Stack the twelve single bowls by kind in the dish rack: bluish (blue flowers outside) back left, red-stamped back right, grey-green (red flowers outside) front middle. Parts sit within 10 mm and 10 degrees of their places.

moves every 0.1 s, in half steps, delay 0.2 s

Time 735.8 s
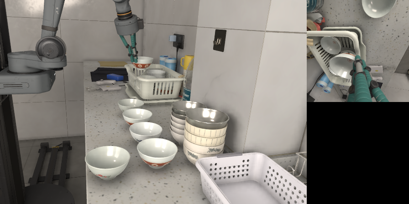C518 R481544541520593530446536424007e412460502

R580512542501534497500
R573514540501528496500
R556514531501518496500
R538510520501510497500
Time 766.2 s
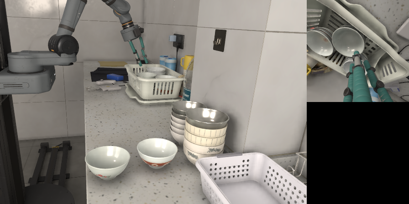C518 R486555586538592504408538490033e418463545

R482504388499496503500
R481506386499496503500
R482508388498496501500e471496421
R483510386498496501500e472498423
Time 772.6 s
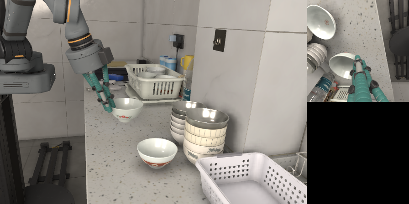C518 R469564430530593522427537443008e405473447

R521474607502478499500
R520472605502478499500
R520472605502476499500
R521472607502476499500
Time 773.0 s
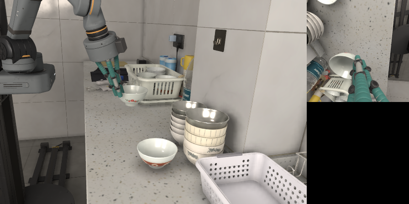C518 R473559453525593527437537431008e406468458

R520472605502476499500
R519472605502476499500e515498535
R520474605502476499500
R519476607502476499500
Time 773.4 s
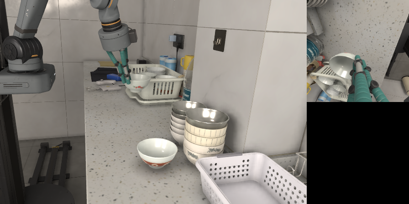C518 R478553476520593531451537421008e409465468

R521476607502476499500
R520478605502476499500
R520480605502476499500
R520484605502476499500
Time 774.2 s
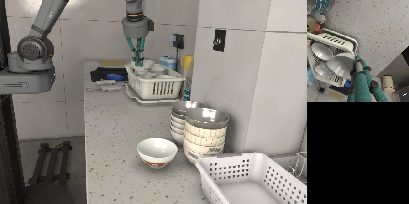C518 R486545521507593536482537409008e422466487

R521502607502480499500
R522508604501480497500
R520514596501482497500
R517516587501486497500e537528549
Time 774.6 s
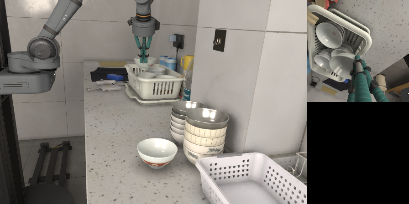C518 R490545542502593537494537407008e432469499

R512512565502492499500
R507510542502496499500
R505504517
R501500504
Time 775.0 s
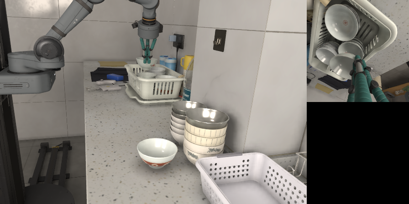C518 R494548561498593537504537407008e440475511

R499498498502500499500
hold
R500502500
R501518502
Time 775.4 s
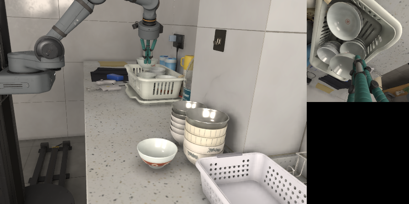C518 R494549563498593537505537407008e441476512

R499538503
R499554503
R498560501
R500548500
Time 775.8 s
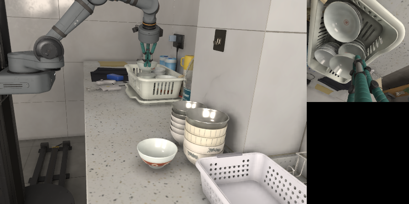C518 R494555563498593537505537407008e441476512

R500534500
R500520500
R500514500500500500513
hold
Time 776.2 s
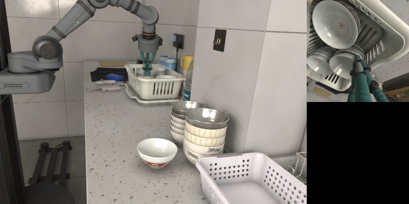C518 R494564563498593537505537407008e443479513

hold
R499500498
hold
hold
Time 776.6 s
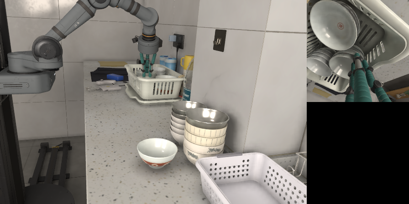C518 R494566563498593537505537407021e444480513

hold
R500482494
R501466483
R500456466500504500500
R499458450500510500511
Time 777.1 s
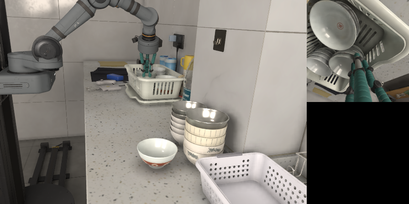C518 R494564563498593537505537407021e443479512

R496470422500516500500
R496482401500520500500
R497492390500522500500
R495500390501522502500
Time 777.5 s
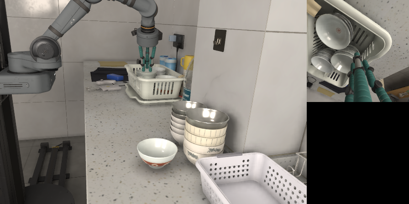C518 R494556552501593537499537407028e438474505

R494506389501524502500
R495510390501524502500
R496512388498526501500e472500444
R496516388498528501500
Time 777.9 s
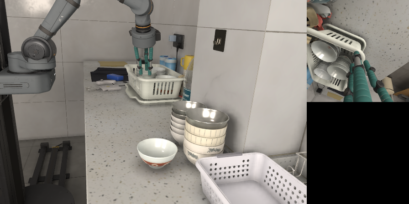C518 R493556528507592537483538409032e431471492

R495518390498526501500
R495518390500526500500
R497518390500528500500
R496518388500528500500
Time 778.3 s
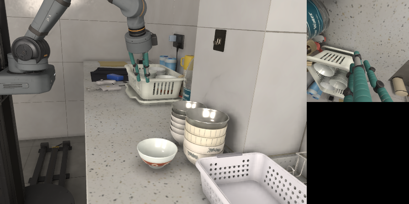C518 R492559504514593535465538414032e425471480

R495518390498528501500
R495518390498528501500
R495516390500528500500
R494516389500528500500
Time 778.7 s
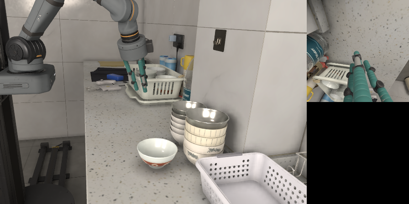C518 R491563480521593531448538423032e422471470

R496516388498528501500
R495516390498526501500
R496516388497526499500
R496516388497526499500e492526448
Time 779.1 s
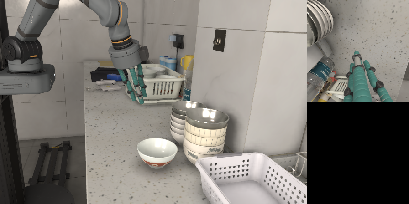C518 R490566459526592528435538434032e421474459

R496516388500526500500
R494518389500526500500
R495518390497526499500
R497516392497524499500
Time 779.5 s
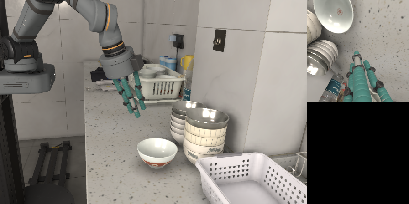C518 R489570432531593521422537450032e420480448

R495514399497520499500
R496514409497518499500
R500516435497514499500
R505518463497510499500
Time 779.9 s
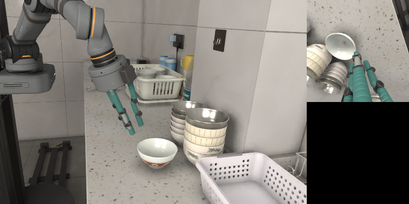C518 R488573409534593515415537464032e421489437

R505514484
hold
R502500499500500500500
hold
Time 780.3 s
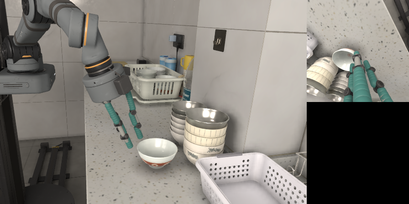C518 R488577400536593512412538470032e422494432

R500500500
R500502500
R507514502
R514530504
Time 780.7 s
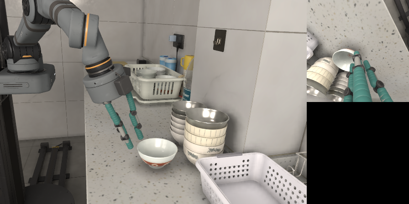C518 R488577399535593512412538470032e422495432

R519538507
R516536505500500500468
R511528503
R506518500
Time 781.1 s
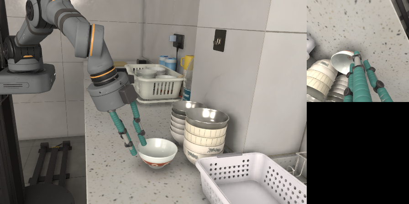C518 R491583401535593513412537470032e425497432

R504508501
hold
hold
hold
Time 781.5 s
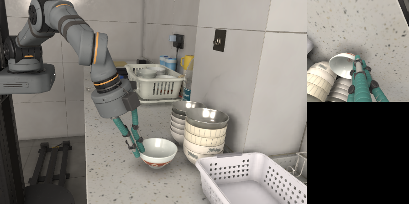C518 R492587401535593512412537470008e426500432

R496490508
R493476519
R489460533
R483450545
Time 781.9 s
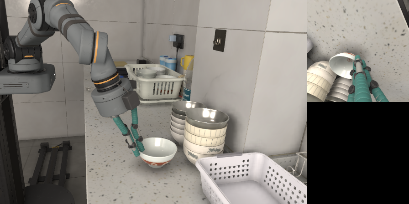C518 R492585402535593512412537470007e426499432

R477442562500498500500e465436541
R475440579502496499500
R474448592
R477458601503494501500
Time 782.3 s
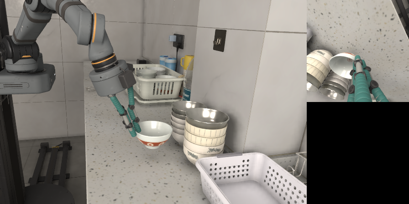C518 R488575413536593511412537469007e421487439

R485468605503492501500
R493474609503492501500
R503476608503494501500
R513476609503494501500
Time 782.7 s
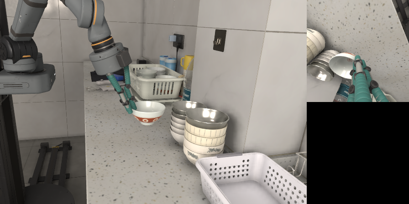C518 R484566434536593513414538466007e413474452

R521476607503494501500
R523474606500492500500
R525474605500494500500
R527474605502494499500
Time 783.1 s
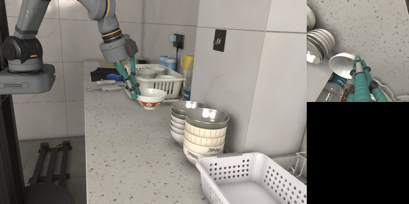C518 R487561457534593515415537463007e412467465

R527474605502494499500e506494540
R524472604502492499500
R520472605502492499500
R521474607502494499500
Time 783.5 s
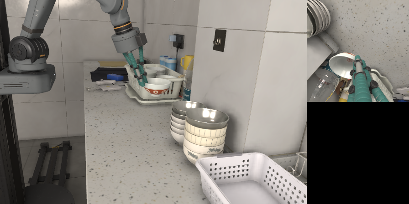C518 R492556477533593516416537460007e413465475

R521476607502494499500
R519474607501494497500
R519476605501494497500
R521478607502494499500
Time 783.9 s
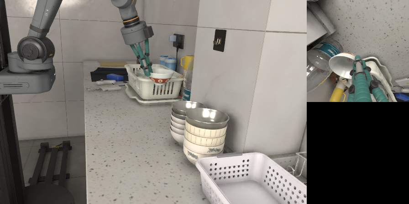C518 R496551500532593518418537456007e416464485

R523482606502494499500
R523484606502494499500
R521490607501494497500
R522500604501494497500
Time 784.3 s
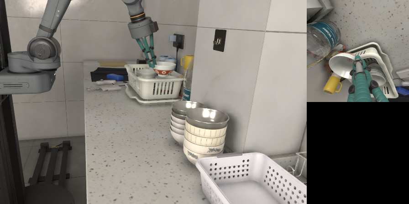C518 R501546522532593519420537453007e421464496

R521510598
R519516586502496499500
R513514567
R508508546501498497500
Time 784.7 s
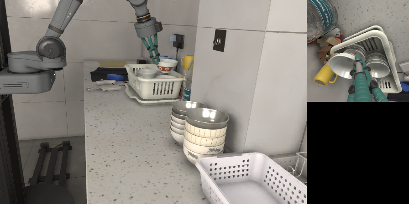C518 R506547547531593521422537450007e428466508

R505502522
hold
hold
hold
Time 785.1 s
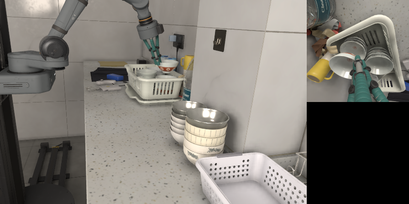C518 R507549555531593521423538449007e432468514

R500520500
R500540500e510512499
R500556500e515516500
R499560498500500500500e515514502
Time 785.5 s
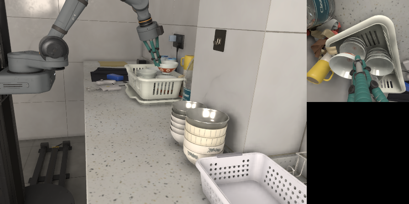C518 R507552555531593521423538449007e432468514

R499548498e513512502
R498532501
R497520499
R499512498500500500514
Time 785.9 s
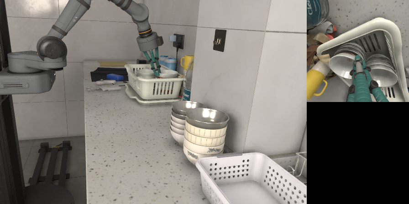C518 R507563555531593521423537449007e435471515

R500506500
hold
hold
hold
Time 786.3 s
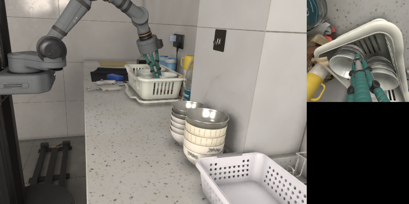C518 R507566555531593521423537449018e436472515

hold
R494484495
R487466492500500500540
R474448485500500500540
R460434481500500500540
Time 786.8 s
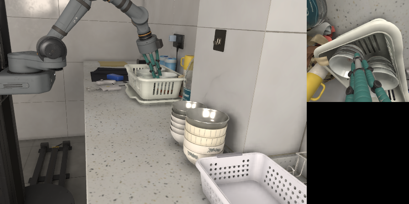C518 R507564555531593521423538449021e435471515

R443430480500500500540
R433432479498500501540
R432436477499500503539
R441446479
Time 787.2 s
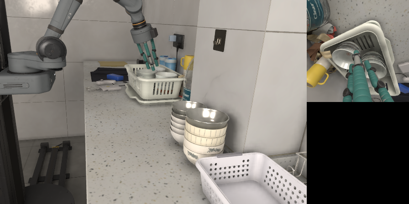C518 R499551551532592521423538449041e425465509

R455462485
R470476491
R484486497
R496496499
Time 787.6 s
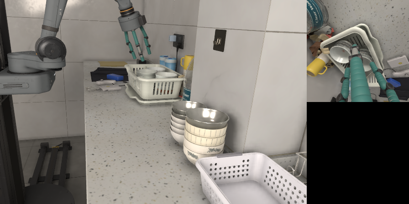C518 R487540547532592521423538449072e412461503

hold
hold
hold
hold
